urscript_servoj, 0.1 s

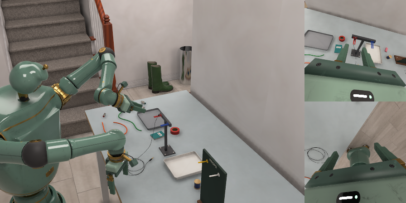R joints 120 12 -113 78 -96 91 -148, 563 -52 135, 0 0 -100, 0 -100 0, 110. L joints -32 131 50 135 99 -121 162, 508 330 264, 64 57 -51, 67 -74 0, 40. Torso joints 241. Camera 1071 -931 1040, -33 82 -47, 93 36 -3
servoj([2.0896, 0.2124, -1.9636, 1.3529, -1.6700, 1.5918, -2.5777]) # right
rq_move(0) # right
servoj([-0.5507, 2.2946, 0.8665, 2.3519, 1.7248, -2.1136, 2.8348]) # left
rq_move(163) # left
set_torso([0.241])

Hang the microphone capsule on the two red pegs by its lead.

servoj([2.0905, 0.2133, -1.9633, 1.3546, -1.6703, 1.5915, -2.5765]) # right
servoj([-0.5413, 2.2977, 0.8719, 2.3526, 1.7412, -2.1103, 2.8276]) # left
